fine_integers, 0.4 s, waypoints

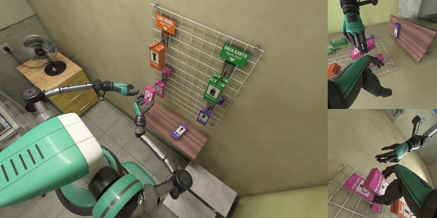R 475 107 313, 99 6 10, -6 100 1, 59, tips 15 8 125, 24 82 126, 7 82 125, -10 43 56, -22 42 51. L 488 270 265, 87 3 -50, -4 100 -1, 76, tips 15 -1 125, 23 -92 126, 6 -92 126, -10 -40 66, -21 -39 59. Base. Camera 101 -342 1131, 40 34 -85, 66 -75 1
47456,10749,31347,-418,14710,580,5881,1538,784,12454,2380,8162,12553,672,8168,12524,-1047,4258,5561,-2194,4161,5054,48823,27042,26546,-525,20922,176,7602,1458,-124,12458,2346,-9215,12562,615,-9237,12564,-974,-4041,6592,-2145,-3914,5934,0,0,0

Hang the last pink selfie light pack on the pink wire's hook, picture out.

50225,10823,29823,-265,14397,606,4412,1553,2012,12420,2271,7644,12551,656,7541,12431,-1024,4248,5568,-2118,4076,5104,48828,27030,26563,-526,20923,176,7616,1490,-159,12452,2344,-9204,12563,610,-9325,12562,-982,-4073,6536,-2148,-3927,5945,0,-3,0
